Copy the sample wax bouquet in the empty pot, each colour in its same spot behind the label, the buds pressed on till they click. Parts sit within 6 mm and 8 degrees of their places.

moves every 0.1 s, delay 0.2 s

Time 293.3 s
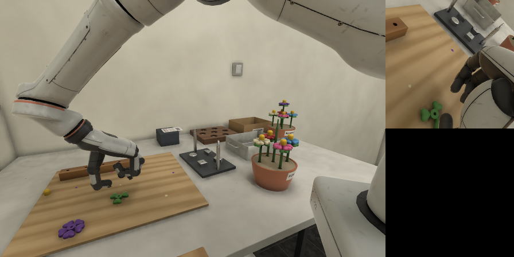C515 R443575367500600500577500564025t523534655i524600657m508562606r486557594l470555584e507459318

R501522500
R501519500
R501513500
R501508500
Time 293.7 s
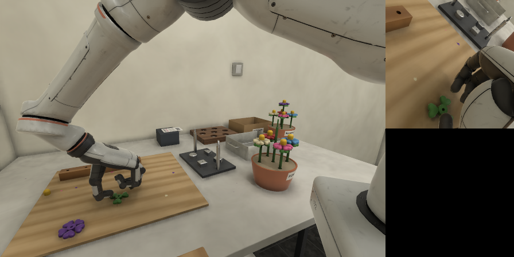C515 R443584367501600500577499564025t523534655i524600657m508562606r486557594l470555584e504464319

hold
hold
R501499500
Rt501506500i500497500
Rt501508500i500495500
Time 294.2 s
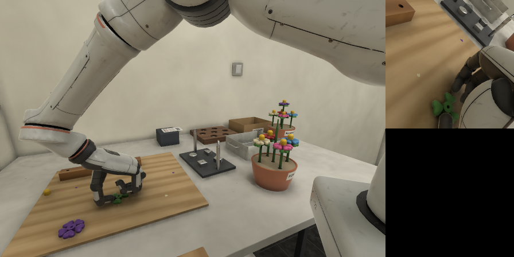C515 R443587367500600500577500564025t523534655i524600657m508562606r486557594l470555584e503466319

Ri500495500
Rt500503500i500495500
Ri501495500
Ri500498500
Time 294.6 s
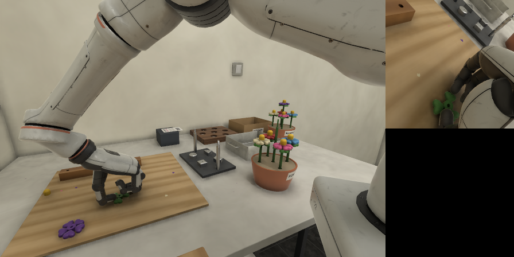C515 R443587367500600500577500564016t524541655i524595657m508562605r486557594l470555584e503466319

Rt500498499i500498499
Rt500500498i500497498m500500497r500500497l500501498
Rm501499495r500500496l501500496
Rt501503499i501496499r500500496l501501496
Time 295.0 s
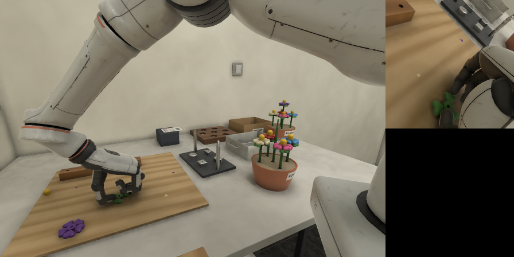C515 R443587367500600500577500564016t524540655i524593657m508562605r486557594l470555584e503466319

Rt501504500i501496499m500500495r500500496l501501496
Rt500503500m500500495r500500496l500501497
Rt500502500i500498500r500501496l500501497
R501498500m500501497
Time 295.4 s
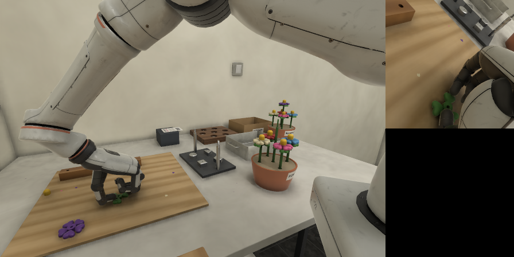C515 R443587367500600500577500564015t524540654i525592656m509561599r486557588l470557579e503466319

R501493500r500502498
R502486500i501496499
R507476502
R514469504500499500500
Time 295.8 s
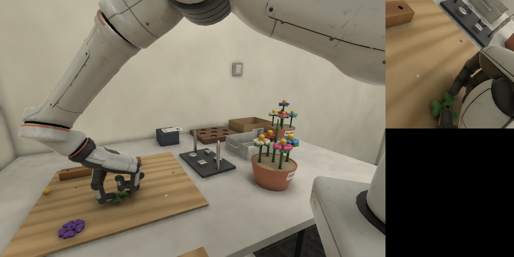C515 R443585367500600500577500564015t524540654i524592657m509562595r486558585l470557577e504466319

R524463507500498500500t500503499
R534462510500498500500t500504499i500496498m500500499r499501499l500500499
R538462511500498499500t500505499m500501498r499501497l500501498
R538462511500497499500i500495498m500501496l500501497
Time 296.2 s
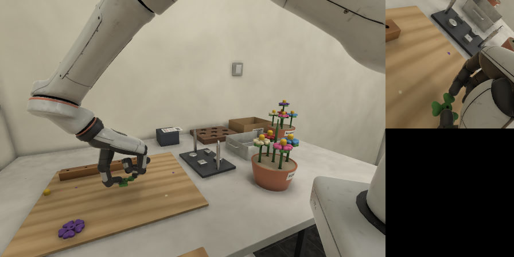C515 R452570370499600500575501566015t524540654i525591657m509563595r486559585l469557577e514449318

R537462511500497499500t500506498i501494497r500501497
R538461511500498499500m500500497r500501497l500501498
R537462511500498498500
R537462511500498498500r500501498
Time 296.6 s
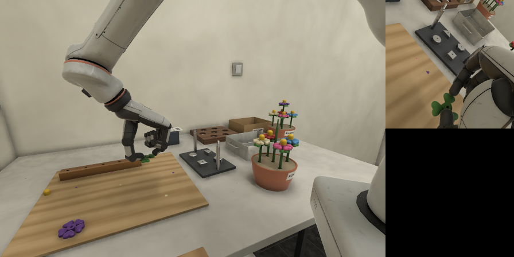C515 R466555375499600500573501569015t524540655i524591657m509564591r486560581l469558574e526437318

R537462511500498499500m500501499l501500499
R538462511501497499500
R538463512501497498500
R538464514500497498500
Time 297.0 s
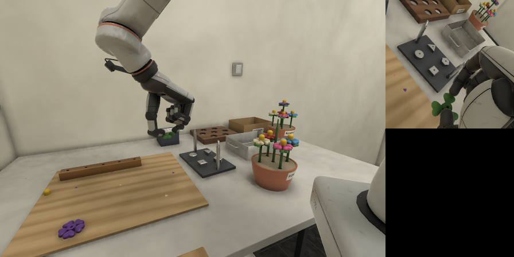C515 R482538380499600500570501571015t524541655i524591657m509564589r486561579l469559572e543425315

R538466519500497499500
R538471522500498499500
R542483520
R548494515501499499500
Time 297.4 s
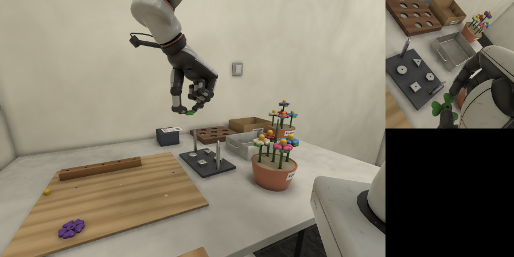C515 R499523387499600500566501575016t524541655i524591657m509564589r486561579l469559572e560418310

R552499507501499499500
R553499501501498499500
R554499498501497499500
R554499497501497499500
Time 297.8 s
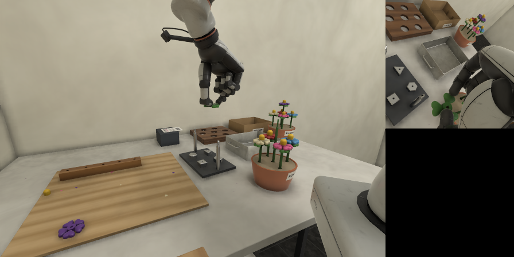C515 R520521393499600499565501576016t524541655i524591657m509564589r486561579l469559572e572415304

R554499496500497498500
R555500495500497498500
R554500495501497499500
R553499495501497499500
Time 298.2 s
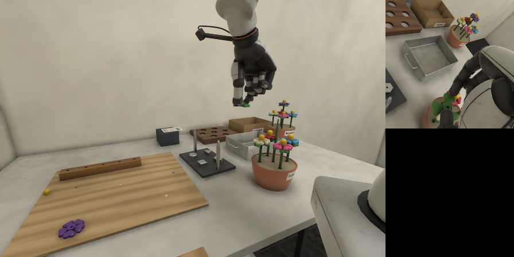C515 R543520393499600499560501580016t524541655i524591657m509564589r486561579l469559572e586414292

R549499495501498498500
R544500496501498498500
R532500497
R518499498
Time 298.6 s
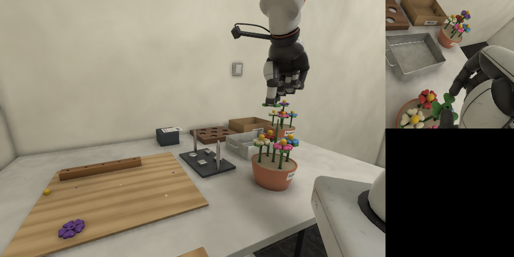C515 R566521391499600500556501583016t524541654i524591657m509564589r486561579l469559572e592417276

R507499500
hold
Rt500504499i501495498
Rt500502499i501497498m500499501r500500501l501500501
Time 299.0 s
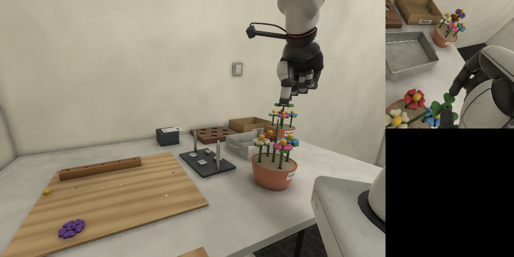C515 R573520391499600500556500583016t524541654i524591657m509564589r486561579l469559572e591419270

Rm500499503r500499503l501499503
Rm500499504r500499504
R499500500m500499504l501499503
R499501500
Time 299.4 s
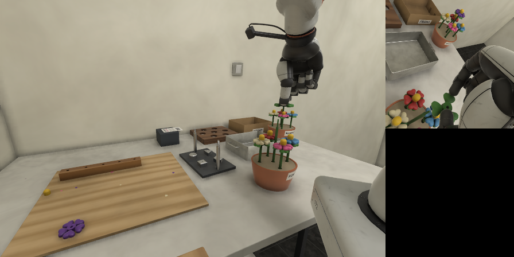C515 R573521391500600500556500583016t524540654i525591656m509563592r486560582l469558574e591418270

hold
hold
hold
R498504501498500499500
R496509503497501498500
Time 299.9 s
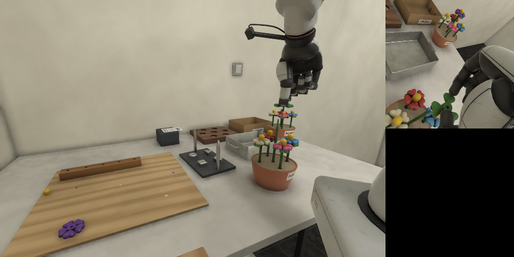C515 R572521391500600500556500583015t524540654i525591656m509563594r486560584l470558576e591418270

R494515505496501497500
R494518505496501497500r500499501
R496518503
R498515500499500499500i500497499
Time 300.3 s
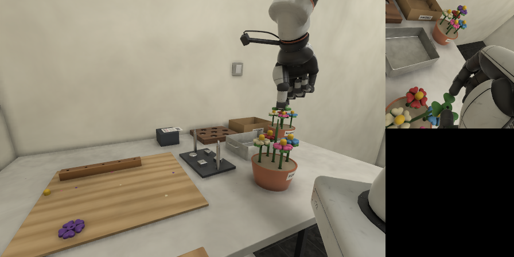C515 R571525391503600496557501582015t524540654i525591656m509563594r486560584l470558576e589416277

R500510499t500503499r499500500
R500507500
hold
hold
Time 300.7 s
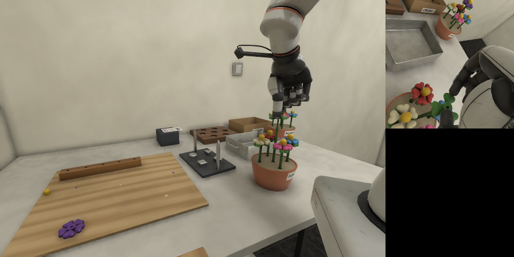C515 R570531392505600494557502582015t524540654i524591656m509563594r486559584l470558576e587415284

hold
hold
R500496500
R500491500
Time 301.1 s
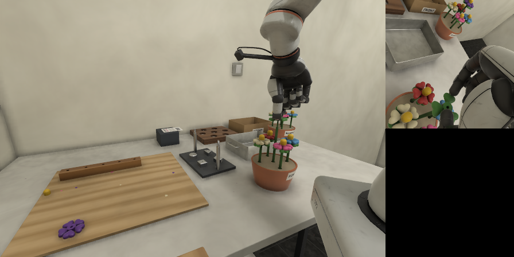C515 R570532392505600494557502582015t524540654i524591656m509563594r485559584l470558576e587415284

R501486500
R502484499
R503483497502500502500
R505483495504499504500
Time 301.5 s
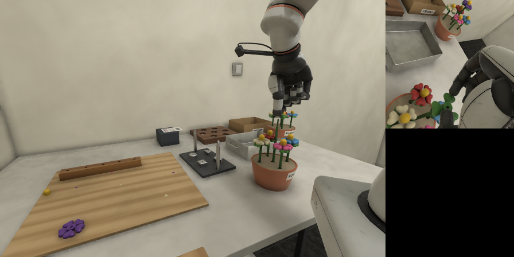C515 R570529392505600494557502582015t524540654i524591656m509563594r485559584l470558576e588415282

R506486495504499503500
R505491497503499502500i501496499
R502496499t500504499r500501499
Rt500503500
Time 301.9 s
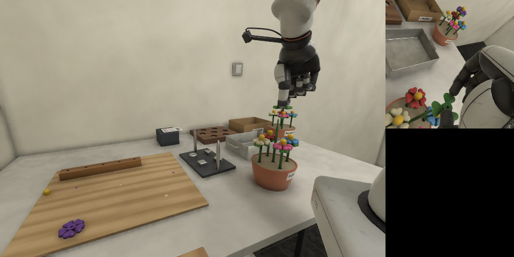C515 R572522391501600499556500583015t524540654i524591656m509563594r485559584l470558576e590418272

hold
hold
R498504502500501500500i500497498
R496509503m500500501
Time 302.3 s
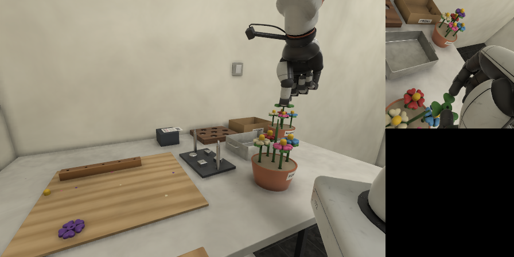C515 R573521390500600500556500583015t524540655i525591657m509563594r486560584l470558576e591418270

R495515504500502500500
R495519504
R497519503500501500500
R499515501t500504498i501496499m500500499
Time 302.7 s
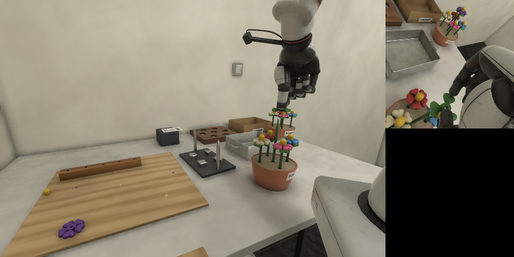C515 R571525392500600500557500582015t524540655i525591656m509562595r486560584l470558576e590417274

R500510500t500505498m500500498r500500499l500500499
R500506500t500504498m500501497r500500498
R500503500t499503499i500497499m500500499r500500499
Rm500500501l501500501
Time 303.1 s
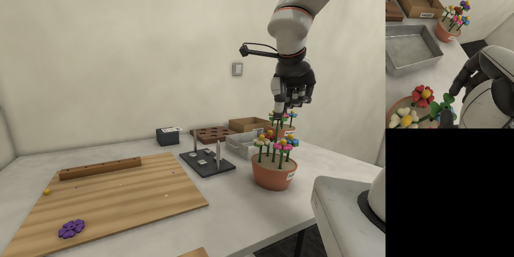C515 R571532392500600500558500581015t524540655i525591657m509563594r486560584l469558576e588416280

Rr500500501
Rt500503499
R500501500i501496498
R500506500t501504498m500500499r500500499l500500499
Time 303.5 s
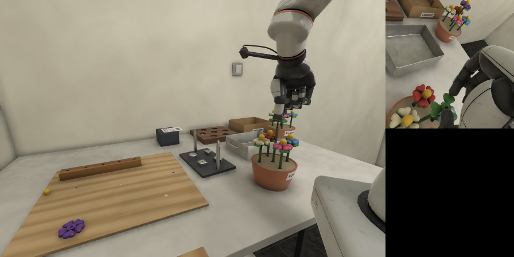C515 R571532392500600500558500581015t524540655i524591657m509563594r486559583l469558576e588416280

R500511499i501495498m500500498r500501498
R500513499l500501498
R500512500t500503499i501497499
R499507500t500501500i500499500m500500501r500499500l501500500
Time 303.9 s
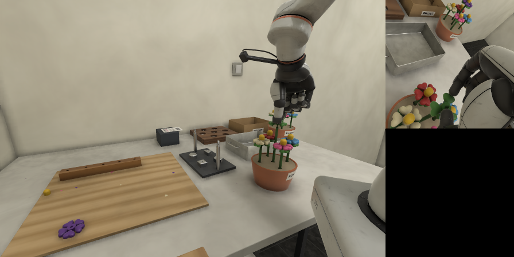C515 R571536392500600500558500581015t524540655i525591656m509563593r486560583l469558575e587415282

Rt500499500i500501500r500499501l500499501
Ri500501500
Rt500497501i500502500
Rt499497501i499503500
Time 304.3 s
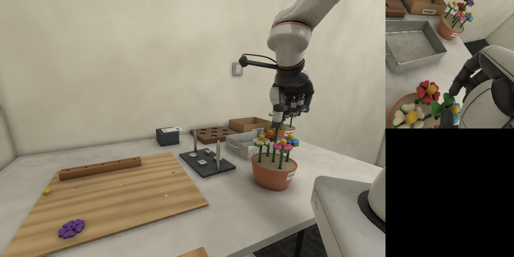C515 R570538392500600500558500581015t524540654i525591657m509563593r486559583l469558575e586415284

Rt499494500i499506500m500500502r500500502l501500502
Rt499496500m500499507r500500504
Rm500500508r500500505l500500502
Rm500500508r499500505l500499502
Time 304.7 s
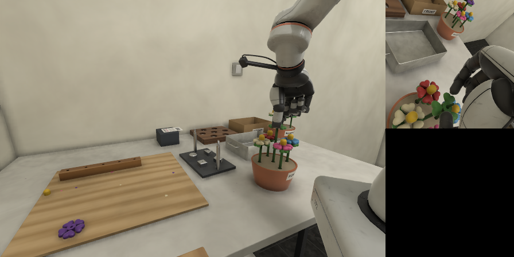C515 R571538392500600500558500581023t524535655i524596657m509563594r486559584l469558576e586415284

Rt500501500m500500505l500500502
Rm500499503r500500503l502497505
Rm500500502r500500503
Rm500500501l501498504
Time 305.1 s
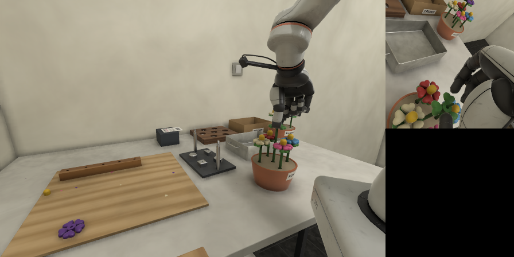C515 R571538392500600500558500581024t523534655i524598657m509562604r485559590l469557579e586415284

Rr500499502l500500502
hold
Rr500499501l500501501
R500499500r500499501
R500493501
R499486500t500498500i499502500
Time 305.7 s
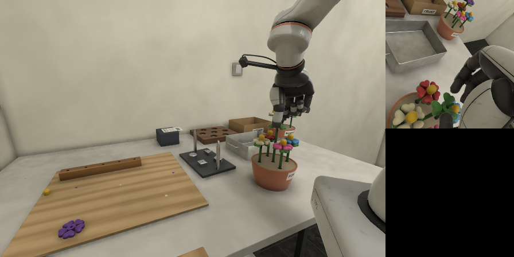C515 R571538392500600500558500581023t523535655i524598657m509562605r486558593l469555584e586415284

R493477498t499495502i499505502
R484473495i499504502
R469482489500498500500
R455494485500497500500t500499501
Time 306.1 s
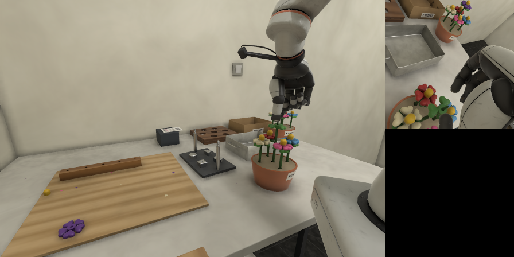C515 R569531392500600500558500581028t523532656i523601658m509562605r486557594l469555585e588416280

R449500483499497500500
R448501483498497501500
R448501483498496501500
R448501482499496501500
